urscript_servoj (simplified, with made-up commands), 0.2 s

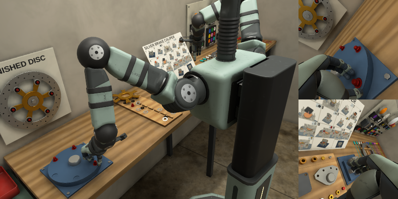R joints 157 27 31 122 70 -9 31, 454 -300 1069, 0 0 -100, 62 -79 0, 81, tips 13 -10 103, 18 89 104, 3 90 105, -11 90 102. L joints 149 40 -73 135 -59 20 -69, 274 473 896, 8 3 -100, -96 -26 -9, 31, tips 13 -18 105, 20 -61 106, 6 -61 105, -8 -34 55. Torso joints 724. Base. Camera -392 672 1511, 71 -51 -49, -62 -78 -8
right: servoj([2.7440, 0.4699, 0.5457, 2.1213, 1.2205, -0.1652, 0.5387])
right: rq_move(0)
right: set_thumb([0.013, -0.010, 0.103])
right: set_index([0.018, 0.089, 0.104])
right: set_middle([0.003, 0.090, 0.105])
right: set_ring([-0.011, 0.090, 0.102])
left: servoj([2.5955, 0.6992, -1.2807, 2.3601, -1.0220, 0.3411, -1.2129])
left: rq_move(158)
left: set_thumb([0.013, -0.018, 0.105])
left: set_index([0.020, -0.061, 0.106])
left: set_middle([0.006, -0.061, 0.105])
left: set_ring([-0.008, -0.034, 0.055])
set_torso([0.724])
set_base([0.000, 0.000, 0.0000])

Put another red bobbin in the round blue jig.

right: servoj([2.7439, 0.4709, 0.5449, 2.1212, 1.2202, -0.1644, 0.5379])
left: servoj([2.6057, 0.6594, -1.2937, 2.3760, -1.0226, 0.3268, -1.1924])
left: rq_move(157)
left: set_index([0.020, -0.061, 0.105])
left: set_middle([0.005, -0.061, 0.106])
left: set_ring([-0.008, -0.033, 0.055])
